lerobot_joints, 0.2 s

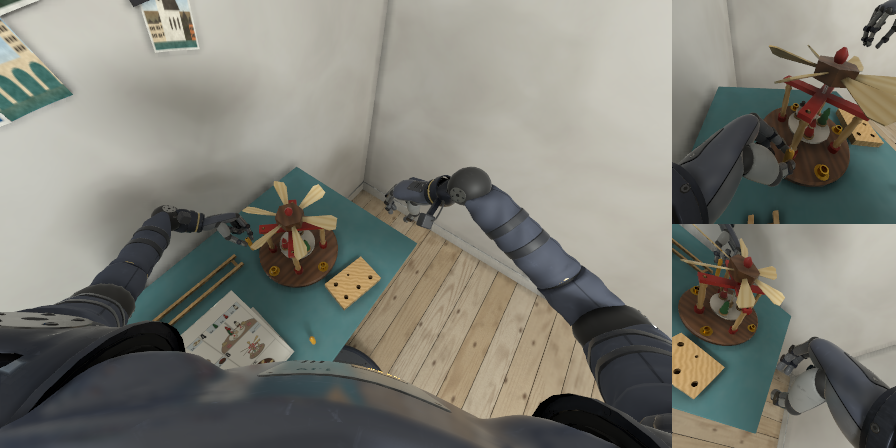R joints 36 35 -47 104 52 -65 -8, 520 -100 263, 5 -3 -100, 58 81 1, 30, tips 15 25 124, 24 69 125, 7 70 126, -9 40 65, -21 39 60. L joints 14 39 -10 51 102 -75 -46, 448 349 118, -31 -64 -70, -91 42 1, 3, tips 15 -34 124, 16 -59 125, 7 -44 69, -10 -41 61, -21 -40 55. Torso joints 881. Base. Camera 118 11 818, 52 8 -85, 15 -99 0
{"right_j1.pos": 35.7, "right_j2.pos": 35.2, "right_j3.pos": -47.0, "right_j4.pos": 104.0, "right_j5.pos": 51.6, "right_j6.pos": -64.7, "right_j7.pos": -8.3, "right_grip.pos": 31, "right_thumb_x.pos": 14.6, "right_thumb_y.pos": 24.5, "right_thumb_z.pos": 124.5, "right_index_x.pos": 23.5, "right_index_y.pos": 68.8, "right_index_z.pos": 125.2, "right_middle_x.pos": 6.7, "right_middle_y.pos": 69.7, "right_middle_z.pos": 125.7, "right_ring_x.pos": -9.5, "right_ring_y.pos": 40.5, "right_ring_z.pos": 65.5, "right_little_x.pos": -20.9, "right_little_y.pos": 39.3, "right_little_z.pos": 59.6, "left_j1.pos": 14.2, "left_j2.pos": 38.6, "left_j3.pos": -10.3, "left_j4.pos": 51.1, "left_j5.pos": 101.7, "left_j6.pos": -74.9, "left_j7.pos": -46.3, "left_grip.pos": 3, "left_thumb_x.pos": 15.1, "left_thumb_y.pos": -33.6, "left_thumb_z.pos": 124.0, "left_index_x.pos": 16.1, "left_index_y.pos": -58.7, "left_index_z.pos": 125.3, "left_middle_x.pos": 6.6, "left_middle_y.pos": -43.5, "left_middle_z.pos": 68.9, "left_ring_x.pos": -9.7, "left_ring_y.pos": -41.1, "left_ring_z.pos": 60.7, "left_little_x.pos": -21.3, "left_little_y.pos": -40.1, "left_little_z.pos": 54.8, "t1.pos": 881.4, "forward.pos": 0.0, "left.pos": 0.0, "turn_left.pos": 0.0}

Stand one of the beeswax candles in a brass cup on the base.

{"right_j1.pos": 35.7, "right_j2.pos": 35.2, "right_j3.pos": -47.0, "right_j4.pos": 104.0, "right_j5.pos": 51.6, "right_j6.pos": -64.7, "right_j7.pos": -8.3, "right_grip.pos": 31, "right_thumb_x.pos": 14.8, "right_thumb_y.pos": 24.4, "right_thumb_z.pos": 124.5, "right_index_x.pos": 23.5, "right_index_y.pos": 68.9, "right_index_z.pos": 125.2, "right_middle_x.pos": 6.6, "right_middle_y.pos": 70.0, "right_middle_z.pos": 125.6, "right_ring_x.pos": -9.5, "right_ring_y.pos": 40.4, "right_ring_z.pos": 65.5, "right_little_x.pos": -20.7, "right_little_y.pos": 39.3, "right_little_z.pos": 59.7, "left_j1.pos": 13.5, "left_j2.pos": 38.2, "left_j3.pos": -8.2, "left_j4.pos": 53.3, "left_j5.pos": 100.9, "left_j6.pos": -68.2, "left_j7.pos": -39.7, "left_grip.pos": 0, "left_thumb_x.pos": 15.8, "left_thumb_y.pos": -36.9, "left_thumb_z.pos": 123.2, "left_index_x.pos": 16.5, "left_index_y.pos": -55.5, "left_index_z.pos": 124.6, "left_middle_x.pos": 6.6, "left_middle_y.pos": -43.4, "left_middle_z.pos": 69.0, "left_ring_x.pos": -9.8, "left_ring_y.pos": -40.8, "left_ring_z.pos": 60.9, "left_little_x.pos": -21.0, "left_little_y.pos": -40.0, "left_little_z.pos": 54.7, "t1.pos": 881.4, "forward.pos": 0.0, "left.pos": 0.1, "turn_left.pos": 0.0}
